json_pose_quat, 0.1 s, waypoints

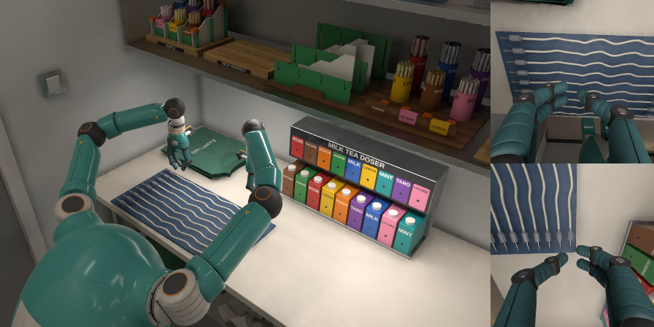R 615 -34 145, 5 -7 -100, 100 7 4, 12, tips 0 -15 144, 12 14 145, -12 14 145. L 522 260 163, 0 0 -100, 0 -100 0, 12, tips 0 15 144, 12 -14 145, -12 -14 145. Base. Camera -341 -795 1060, 63 54 -55, 65 -76 0
{"right": {"position": [0.615, -0.034, 0.145], "rotation": [0.042, 0.683, 0.729, -0.008], "gripper": 0.012, "thumb": [0.000, -0.015, 0.144], "index": [0.012, 0.014, 0.145], "middle": [-0.012, 0.014, 0.145]}, "left": {"position": [0.522, 0.260, 0.163], "rotation": [0.000, 1.000, 0.000, 0.000], "gripper": 0.012, "thumb": [0.000, 0.015, 0.144], "index": [0.012, -0.014, 0.145], "middle": [-0.012, -0.014, 0.145]}, "base": [0.000, 0.000, 0.000]}

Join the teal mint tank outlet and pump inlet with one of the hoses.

{"right": {"position": [0.618, -0.030, 0.145], "rotation": [0.042, 0.696, 0.717, -0.005], "gripper": 0.019, "thumb": [0.000, -0.019, 0.146], "index": [0.012, 0.018, 0.147], "middle": [-0.012, 0.018, 0.147]}, "left": {"position": [0.522, 0.260, 0.164], "gripper": 0.020, "thumb": [0.000, 0.019, 0.145], "index": [0.012, -0.018, 0.146], "middle": [-0.012, -0.018, 0.146]}, "base": [0.000, -0.001, 0.001]}
